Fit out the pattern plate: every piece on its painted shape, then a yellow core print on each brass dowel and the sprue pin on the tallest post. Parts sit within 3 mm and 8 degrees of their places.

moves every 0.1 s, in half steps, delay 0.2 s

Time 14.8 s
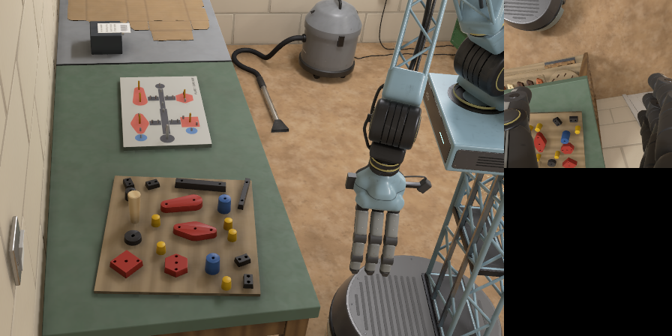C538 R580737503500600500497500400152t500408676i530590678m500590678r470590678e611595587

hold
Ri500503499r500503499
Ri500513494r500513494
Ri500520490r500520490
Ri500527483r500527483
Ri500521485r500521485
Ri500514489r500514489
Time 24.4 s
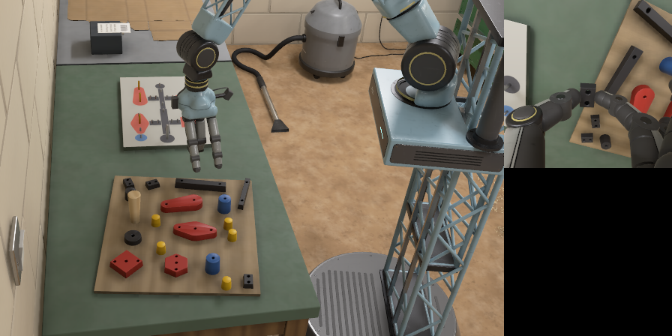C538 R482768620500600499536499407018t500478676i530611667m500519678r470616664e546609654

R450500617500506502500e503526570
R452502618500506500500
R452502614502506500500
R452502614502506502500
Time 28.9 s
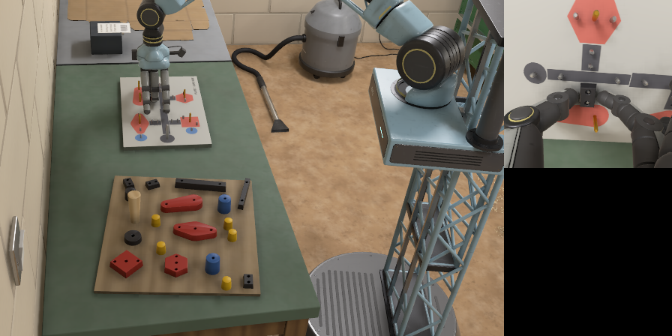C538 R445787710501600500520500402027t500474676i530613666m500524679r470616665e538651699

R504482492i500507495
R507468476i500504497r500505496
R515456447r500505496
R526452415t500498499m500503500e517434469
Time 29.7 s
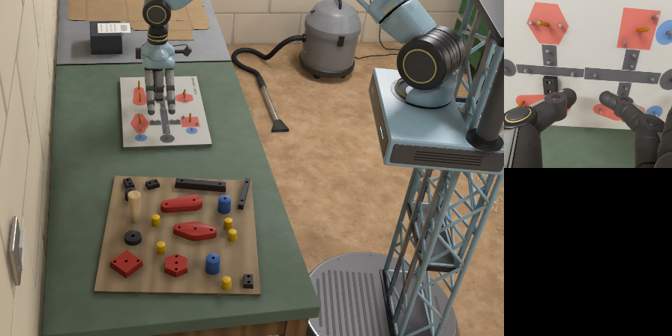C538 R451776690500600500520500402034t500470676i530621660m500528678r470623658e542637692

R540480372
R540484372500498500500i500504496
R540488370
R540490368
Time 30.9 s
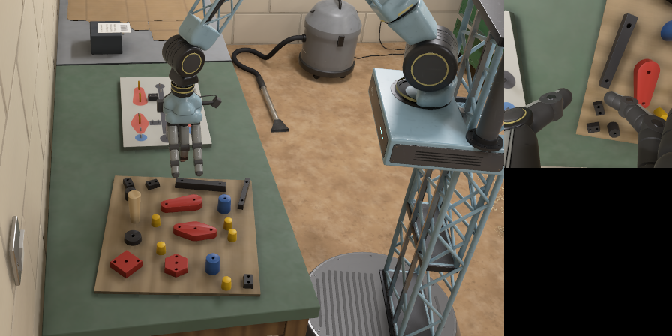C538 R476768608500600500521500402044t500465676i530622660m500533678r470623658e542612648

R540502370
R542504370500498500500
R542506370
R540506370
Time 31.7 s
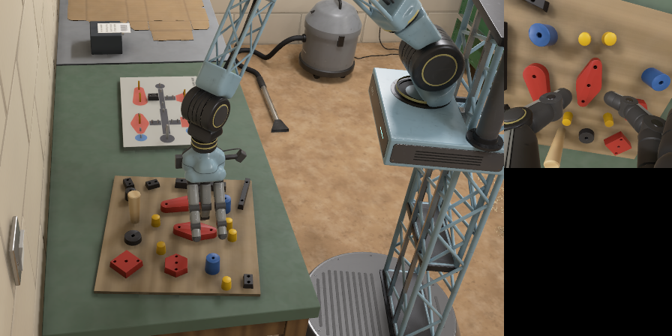C538 R492770553500600501522501402044t500465676i530622660m500533678r470623658e540613614

R531522398
R522522425
R514522455498498500500
R507516480
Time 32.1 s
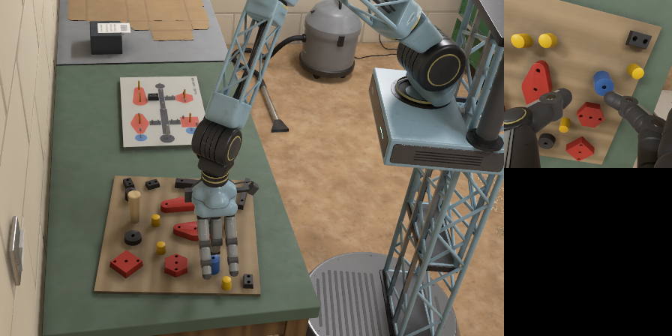C538 R499775530500600501522501402044t500465676i530622660m500533678r470623658e540618596

R504510494
hold
hold
hold
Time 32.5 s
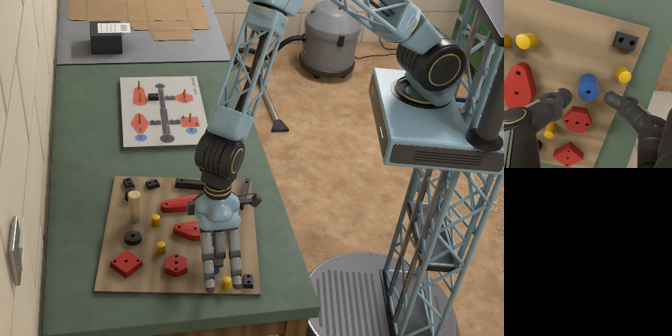C538 R501778525500600500523500403044t500465676i530622660m500533678r470623658e539621591

hold
R500502500
R500506500
R500514500
R500520500
R500524502
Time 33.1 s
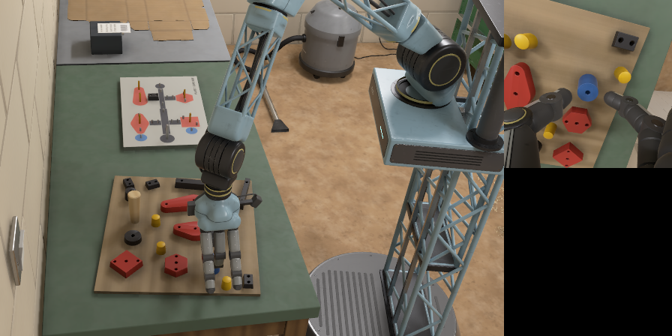C538 R501778525500600500523500403044t500465676i530622660m500533678r470623658e539622591

R500522502t500501500i500503497m500499500
R500516502t500501500
R500510500t500502500i500501499m500496499r500499501
Rt500501500i500504497m500499500r500501499
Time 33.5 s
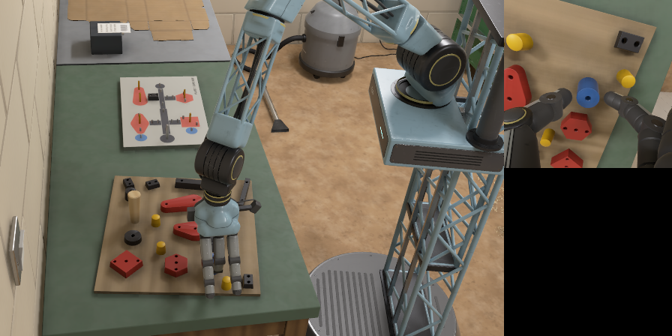C538 R501783526500600500523500403044t500465676i530622660m500533678r470623658e537624590

hold
Rt500502500i500501499m500497500r500499500
R500500500t500501500i500502498m500499500r500502498
Rt500504500m500496500
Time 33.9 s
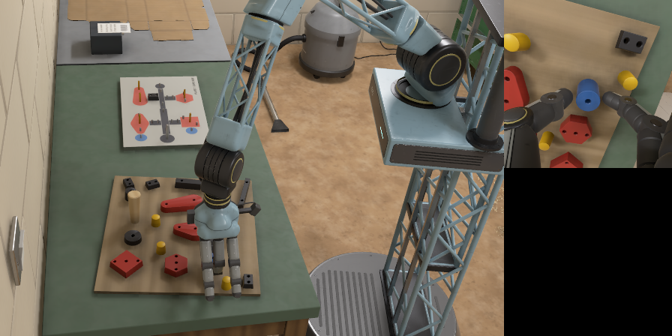C538 R501784526500600500523500403041t500467676i530623659m500531678r470623659e537625589

Rt500504500m500496500
Rt500504500
Rt500504500m500496500
Rt500504500m500496500
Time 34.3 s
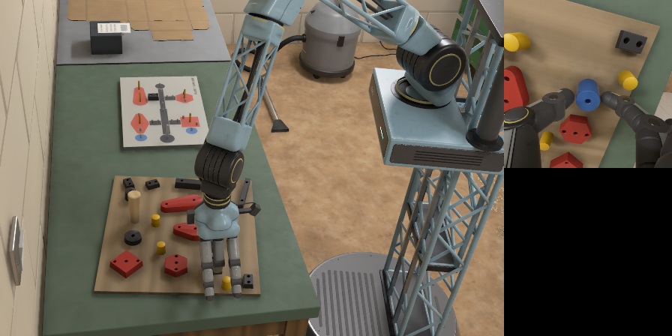C538 R501784525500600500523500403035t500470675i530625657m500528678r470621660e537625589

Rt500501500i500499501m500498500
Ri500494505m500496499r500499500
Rt500503499i500493506m500495498r500498502
Ri500492506r500498502
Ri500493506m500496499r500499500
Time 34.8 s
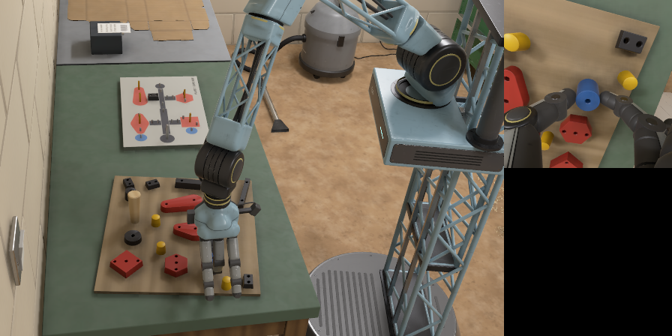C538 R501784525500600500523500403031t500471676i530622659m500526678r470619662e537625589

Ri500493505r500499500
R500498502r500499501
R496490508i500499500r500494504
R491480518i500499500r500494504
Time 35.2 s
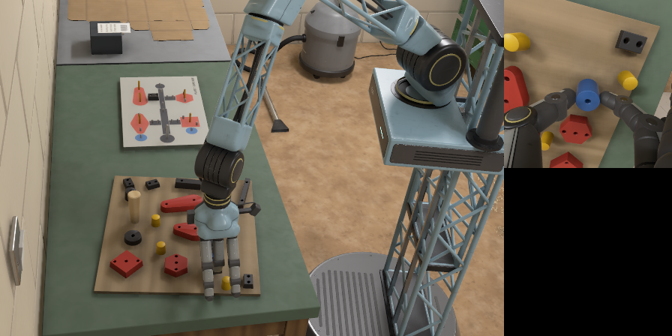C538 R501784525500600500523500403030t500472676i530613667m500525678r470616664e537625589

R480470545i500499501r500498501
R469468572500498500500r500499501
R457470596
R449474609500498500500
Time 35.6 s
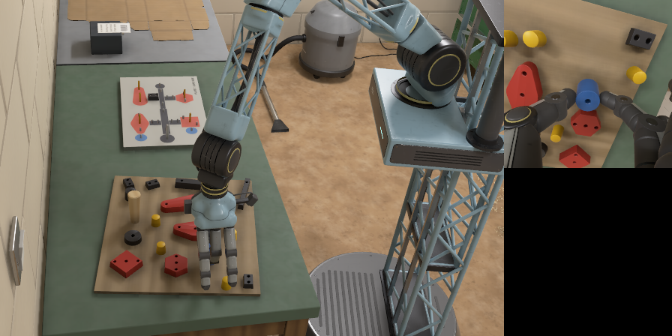C538 R498780532500600500523500403030t500472676i530611667m500526678r470612667e537623593

R448480615500496498500
R448482615
R448484617502498500500
R448486617502498500500
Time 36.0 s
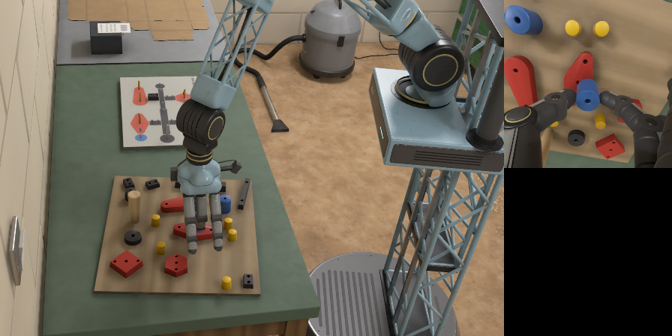C538 R488775554500600500525500403030t500472676i530611668m500526678r470611668e536618610

R448490615500496500500
R446492615
R448492615500498500500e496508580
R450492615502498500500e498510578
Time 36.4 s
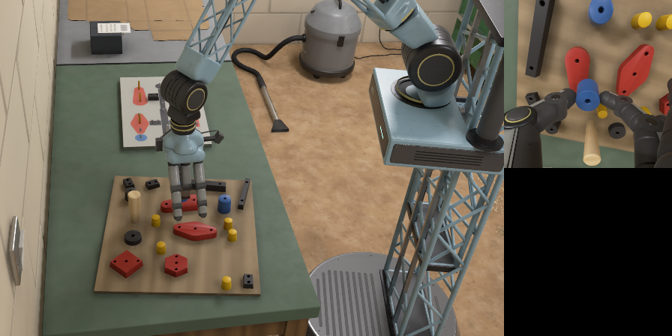C538 R477772579500600500528500404030t500472676i530611668m500526678r470611668e535617627

R448496617502496500500
R448496617
R448498615500498502500
R448500615500498502500
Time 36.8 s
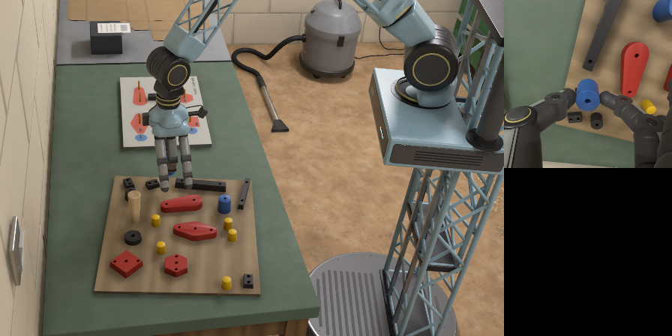C538 R466771603500600500530500405030t500472676i530611668m500525678r470611668e535619644

R448502615500496500500
R446504615
R448510615500498502500
R449512611500498502500
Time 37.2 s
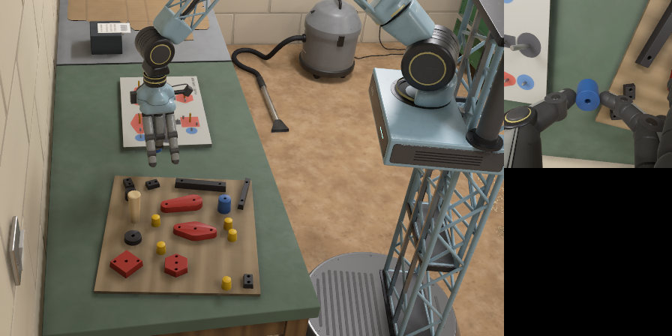C538 R455771627500600500532500405030t500472676i530611668m500526678r470611668e534624658

R457518596
R464520578502498502500
R478522551502498502500
R489520527
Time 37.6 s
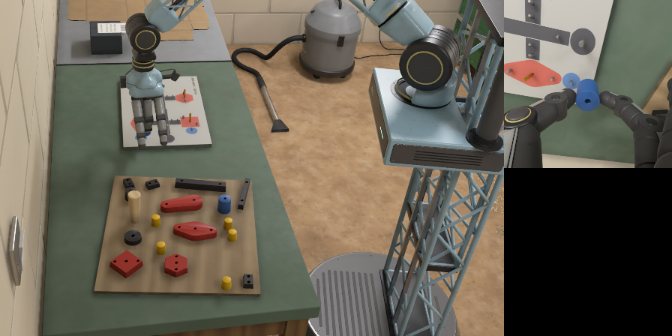C538 R445774649500600499533499406030t500472676i530611668m500525678r470611668e533632670

hold
R498504502
hold
hold
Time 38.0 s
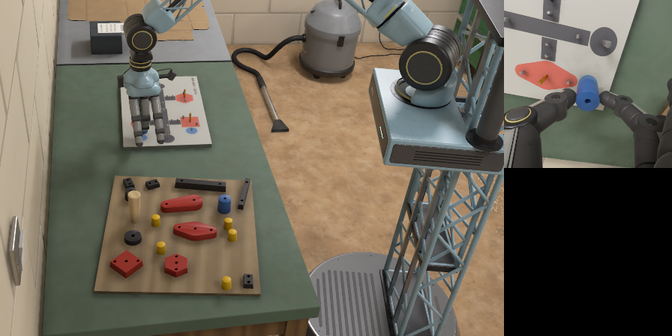C538 R442777654500600500534500406030t500472676i530611668m500526678r470611668e531636673

R498506498
R498512498
R498514500
R498510500
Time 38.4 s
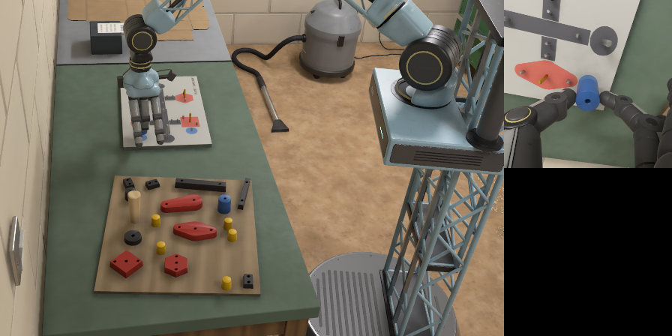C538 R442778654499600500534500406030t500472676i530611668m500526678r470611668e531636673

R500508500
R500508500
R500510500
R500510500
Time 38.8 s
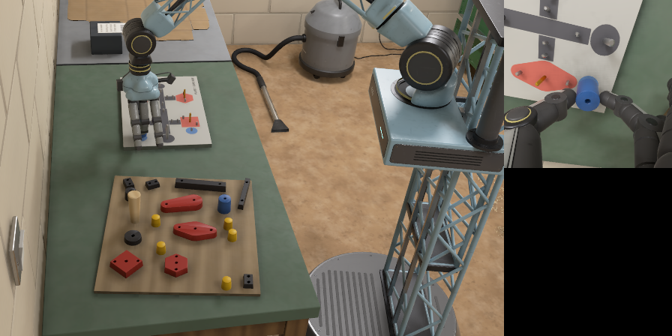C538 R442780654499600500534500406030t500472676i530611668m500526678r470611668e530638673

R502510500
R500508500
hold
hold
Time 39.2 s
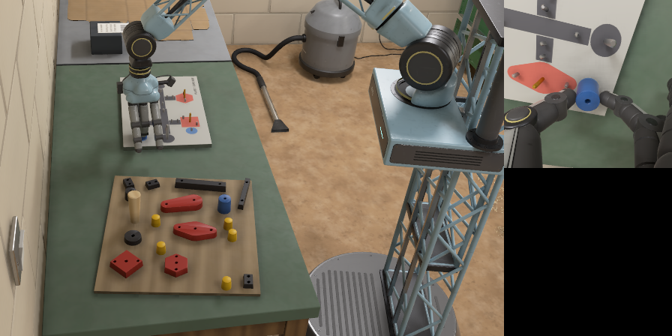C538 R442782654499600500534500406030t500472676i530611668m500526678r470611668e529639673

hold
Rt500502499m500497499
Rt500501500m500499500
Rt500499500m500501500
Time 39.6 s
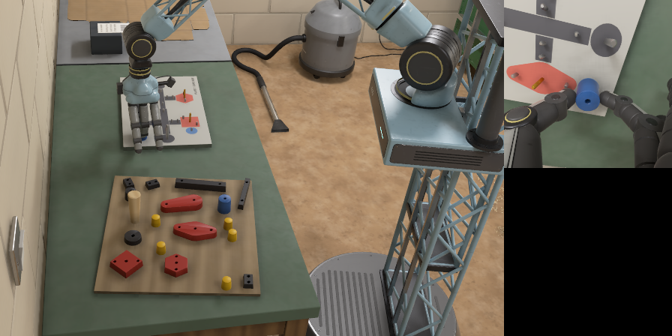C538 R442783654499600500534500406030t500472676i530611668m500526678r470611668e529640673

hold
Rt500499500m500501500
Rt500498500m500501500
Rt500497500m500503500
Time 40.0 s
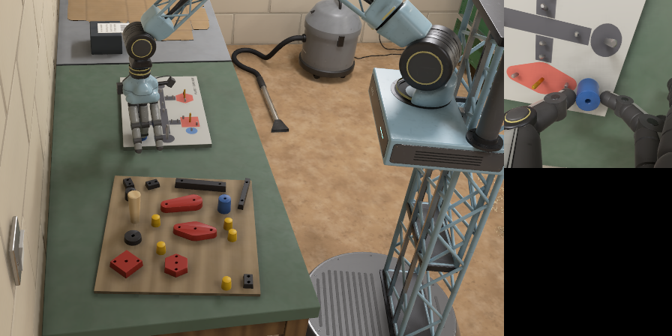C538 R442783654499600500534500406033t500471676i530611668m500527678r470611668e529640673

Ri500501499r500501499
Ri500507495r500507495
Ri500510492r500510492
R502498500i500510492r500510492
R502488500i500507494r500507494
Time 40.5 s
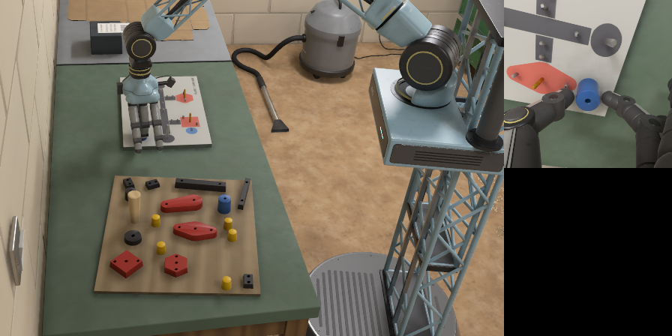C538 R442783654499600500534500406038t500468676i530612667m500530678r470613667e529640673

R502472496i500505496
R509454478r500503498
R520442455500500498500t500498500m500502500
R536448424t500495500m500505500
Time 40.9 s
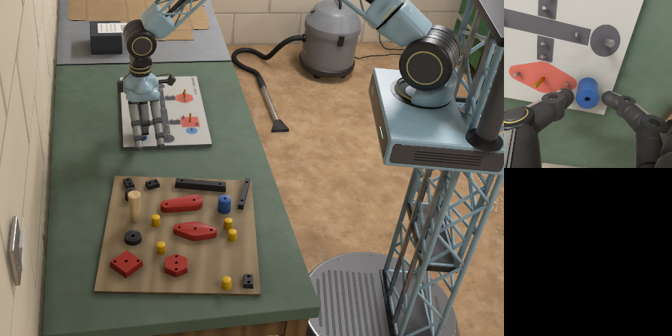C538 R442780654499600500534500406039t500468676i530623658m500530678r470623659e530638673

R547462400t500492500m500508500
R553478387500498500500t500489500m500511500r500502498e512456449
R552488383e507466448
R554498385
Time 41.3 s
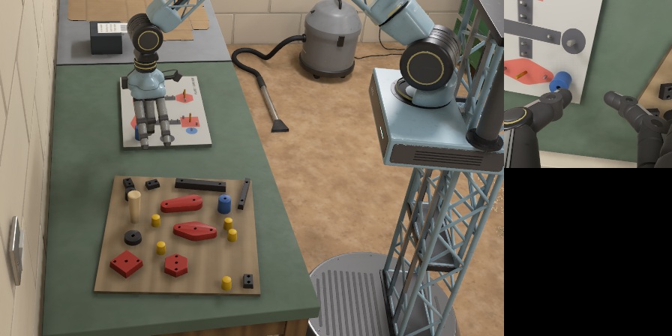C538 R449770639500600500534500406047t500464676i530624657m500534678r470623659e534627666

R554504383
R554508383500498498500
R554510385
R554512385
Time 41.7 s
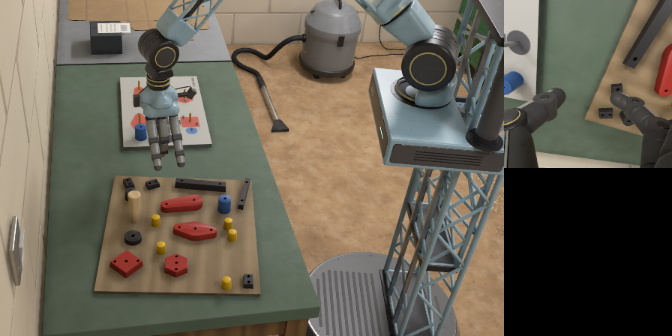C538 R460769615499600500534501406063t500456676i530624657m500542678r470623659e535621653

R554514385
R552518385
R553520387
R553522387
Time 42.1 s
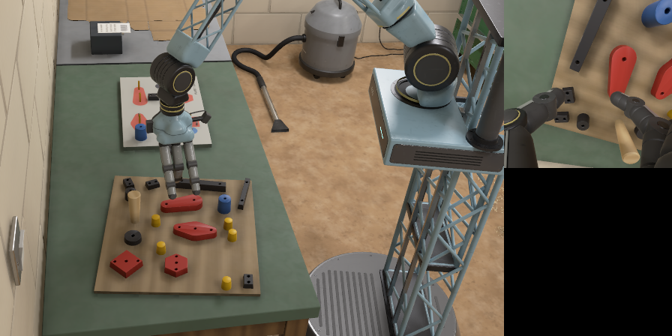C538 R471772591500600501535501406063t500456676i530624657m500542678r470623659e535618638

R551524393500498500500
R544524408
R534524426
R524520451
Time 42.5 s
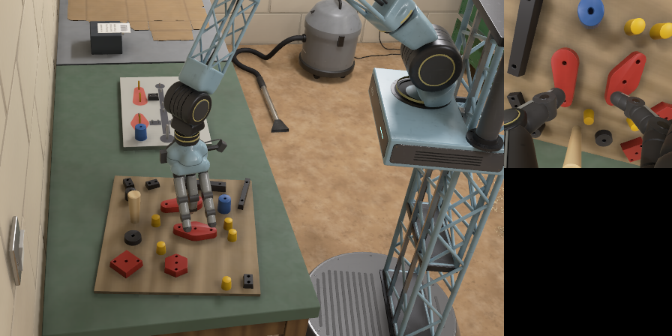C538 R482777567500600501536501407063t500456676i530624657m500542678r470623659e534619621

R513516471
R505508488
hold
hold
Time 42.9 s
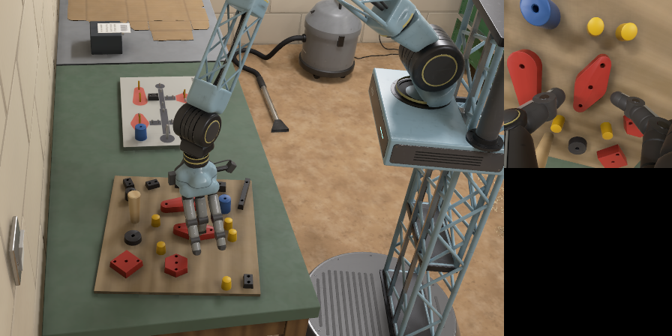C538 R487781556500600501536501407063t500456676i530624657m500542678r470623659e533622612

hold
hold
R500508502500498500500
R500516502
R500526502
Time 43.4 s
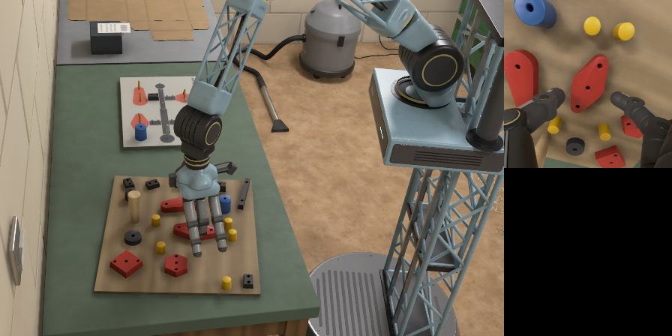C538 R488781555500600501536501407063t500456676i530624657m500542678r470623659e533622612

R500532500t500502500m500498500r500502498
R502526500
R500514500t500505499i500496503m500493499r500499501
Rt500502500i500500499m500498500r500502498
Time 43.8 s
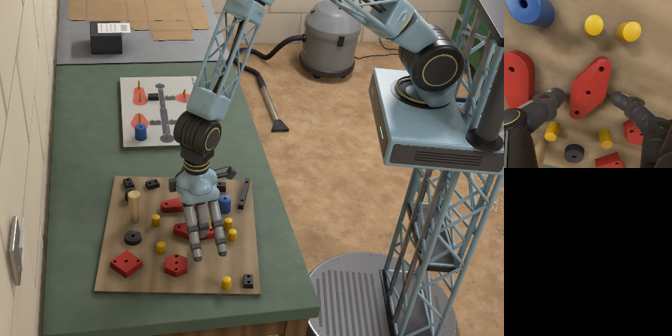C538 R488786555500600501537501407063t500456676i530624657m500542678r470623659e531625611

Rt500503500i500499500m500496500r500502498
Rt500501500i500503498m500499500r500503497
Rt500504500m500496500
Rt500504500m500495500
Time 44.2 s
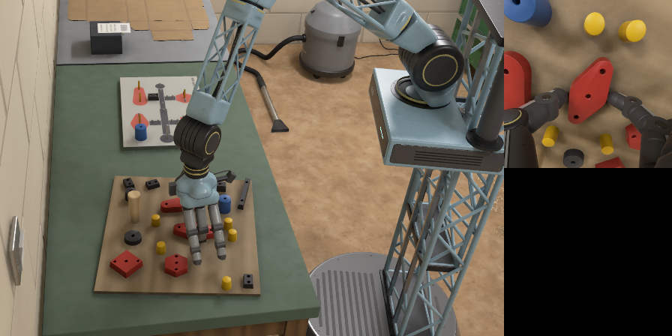C538 R488788555500600501537501407056t500459676i530622658m500538678r470621660e530626610

Rt500504500
Rt500501500m500498500
Rt500503500i500497503m500494499r500501499
Rt500504499i500493506r500497502
Rt500505499i500492507m500492498r500495504
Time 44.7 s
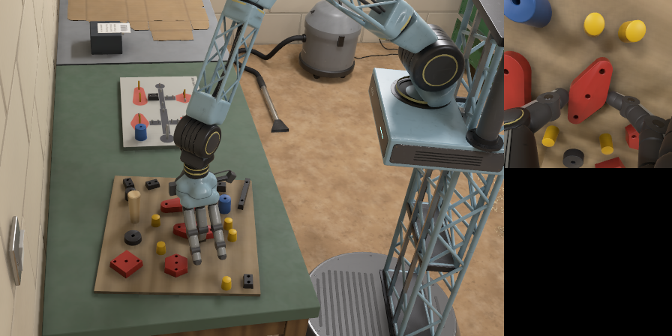C538 R488788555500600501537501407051t500461676i530625657m500535678r470621660e530626610

Ri500492506r500496503
Ri500494505r500499501
Ri500495503r500499500
R500498502i500495503r500501499
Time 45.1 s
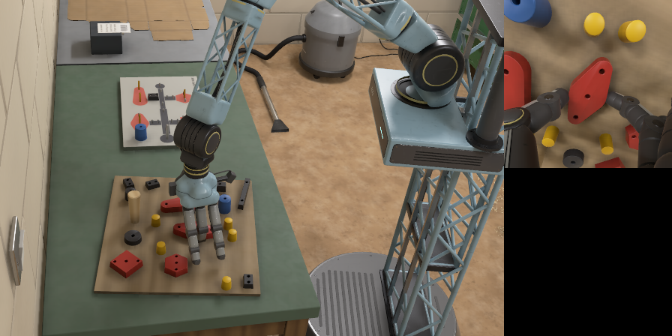C538 R488788555500600501537501407049t500462676i530615665m500535678r470612667e530626610

R498488506
R495474514500504500500i500494504r500496503
R484464539500512500500i500494504
R473462565500522500500
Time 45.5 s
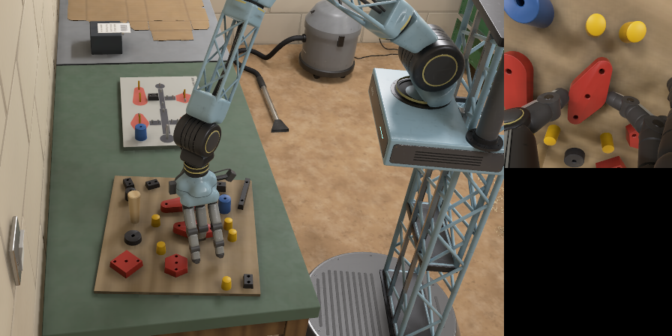C538 R487787556500600501537501407049t500462676i530610668m500535678r470612667e530626610

R462466588498528500500r500500499
R457470600500532500500
R457476606500534500500r500500499
R457480606500536500500r500495503
